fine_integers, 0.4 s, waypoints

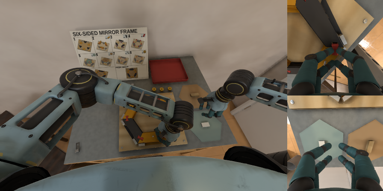R 321 -337 80, 0 0 -100, 100 1 0, 16, tips 19 -16 131, 19 16 131, -19 16 131, -19 -16 131. L 221 -107 55, -7 12 -99, -86 -52 0, 3, tips 19 9 131, 19 -10 131, -19 -7 130, -19 4 130. Base. Head -5 58. Camera 121 -9 587, 53 -5 -85, -9 -100 0
32083,-33737,7979,-22128,-22279,-22,1591,1877,-1594,13118,1857,1617,13147,-1857,1585,13121,-1857,-1590,13098,22104,-10678,5455,-26703,15069,1858,316,1851,926,13084,1857,-1010,13115,-1857,-655,13020,-1857,402,13045,0,0,0,-882,10118

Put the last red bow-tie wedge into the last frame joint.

32080,-33751,7974,-22129,-22281,-24,1595,1876,-1616,13125,1857,1605,13152,-1857,1592,13116,-1857,-1565,13090,22364,-10422,5014,-26606,15159,1752,0,1851,-454,12438,1857,1165,12032,-1857,1145,12022,-1857,-1527,11907,6,1,-3,-880,10118
